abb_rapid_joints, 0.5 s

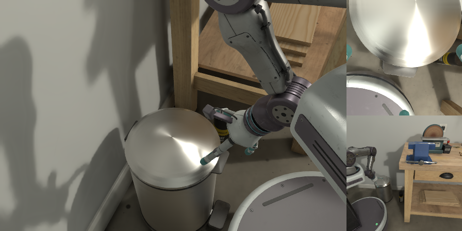R joints -35 92 128 -69 98, 291 165 458, 39 28 -88, 48 -87 -6, 119, tips 0 -69 123, 59 34 123, -59 34 123. Torso joints 440. Camera -79 404 1086, 60 -20 -78, -37 -93 -4
MoveAbsJ [-35.4,91.8,128.3,-69.1,97.5], vmax, fine, tool0;
g_MoveTo 119.3;
Set_thumb [0.0,-68.6,123.2];
Set_index [59.2,34.2,123.3];
Set_middle [-59.2,34.2,123.3];
Set_torso [440.4];

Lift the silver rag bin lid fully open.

MoveAbsJ [-33.7,106.2,117.9,-73.5,98.5], vmax, fine, tool0;
